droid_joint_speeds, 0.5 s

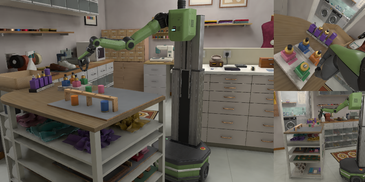R joints 48 28 49 -73 40, 648 -491 1015, 0 9 -100, 54 -84 -8, 4, tips 15 33 124, 16 58 125, 6 45 63, -10 43 56. Torso joints 828. Base. Camera 1807 851 1260, -78 -58 -24, -59 81 -2

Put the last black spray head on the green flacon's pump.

[0.03, -0.06, -0.05, 0.24, -0.38, 1.00, 0.000, 0.000, 0.000, 0.000, 0.000, 0.000, 0.000, 0.000, 0.000, 0.000, 0.000, 0.000, 0.000, 0.000, 0.000, 0.000]
